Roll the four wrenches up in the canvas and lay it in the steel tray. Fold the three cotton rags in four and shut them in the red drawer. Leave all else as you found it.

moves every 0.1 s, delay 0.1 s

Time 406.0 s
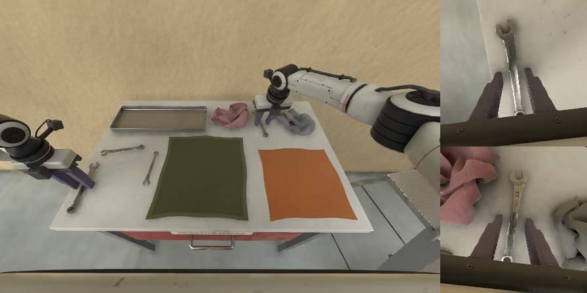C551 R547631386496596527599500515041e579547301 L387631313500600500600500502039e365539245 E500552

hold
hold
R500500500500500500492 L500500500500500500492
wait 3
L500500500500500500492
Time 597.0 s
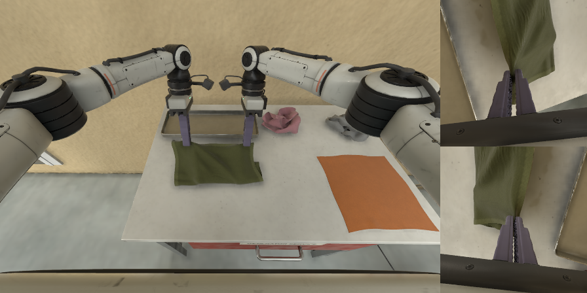C551 R525617345499594466500534594004e562542304 L472616345500594466499466406007e434544304 E500552

R500512507 L500513506
R500512506 L500513506
R500513504 L500514504
R501513503501500499500 L500514502501500500500
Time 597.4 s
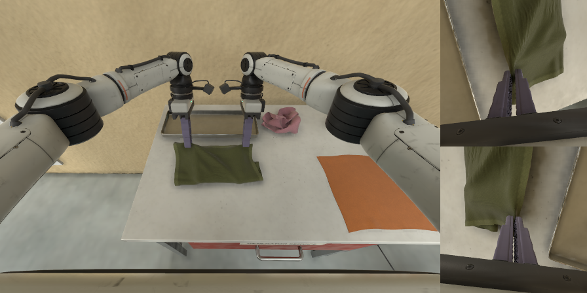C551 R525622347499594466500534594004e556545303 L472622347500594466499466406007e439547304 E500552

R500512502502500499500 L500513501502500500500
R500512500503501500500 L500512501503500500500
R500510500 L500510500
R500507500501500500500 L500507500501500500500
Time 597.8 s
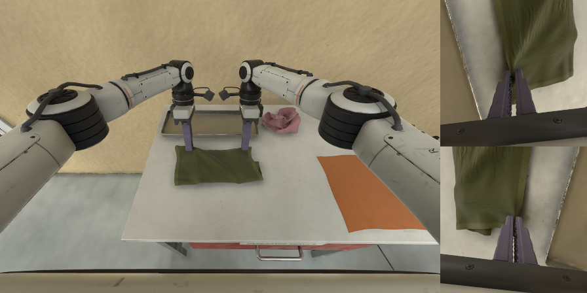C551 R525627348500595469501531595004e557548303 L472628348500595469499469405007e438549304 E500552

R499504499501500500500 L500503499501500500500
hold
hold
L500500501
